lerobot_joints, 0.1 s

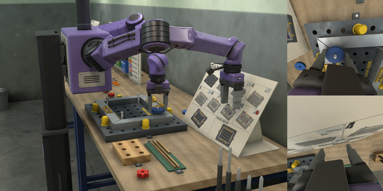R joints 132 59 37 87 -42 -91 40, 533 -425 982, 0 0 -100, 4 -100 0, 72. L joints 109 -16 68 88 90 76 151, 329 -168 905, 0 0 -100, -98 22 0, 57. Torso joints 753. Base. Camera -165 -1551 1384, 29 92 -27, 95 -30 -1
{"right_j1.pos": 131.7, "right_j2.pos": 58.6, "right_j3.pos": 36.5, "right_j4.pos": 86.6, "right_j5.pos": -41.6, "right_j6.pos": -90.7, "right_j7.pos": 40.3, "right_grip.pos": 77, "left_j1.pos": 109.5, "left_j2.pos": -15.9, "left_j3.pos": 67.8, "left_j4.pos": 88.0, "left_j5.pos": 90.5, "left_j6.pos": 76.1, "left_j7.pos": 151.2, "left_grip.pos": 61, "t1.pos": 752.7, "forward.pos": 0.0, "left.pos": 0.0, "turn_left.pos": 0.0}

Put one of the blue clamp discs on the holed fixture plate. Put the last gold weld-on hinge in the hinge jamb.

{"right_j1.pos": 131.7, "right_j2.pos": 58.7, "right_j3.pos": 36.5, "right_j4.pos": 86.6, "right_j5.pos": -41.6, "right_j6.pos": -90.7, "right_j7.pos": 40.3, "right_grip.pos": 77, "left_j1.pos": 108.6, "left_j2.pos": -16.2, "left_j3.pos": 67.1, "left_j4.pos": 87.8, "left_j5.pos": 90.0, "left_j6.pos": 75.3, "left_j7.pos": 151.7, "left_grip.pos": 49, "t1.pos": 752.8, "forward.pos": -0.2, "left.pos": 0.0, "turn_left.pos": 0.0}
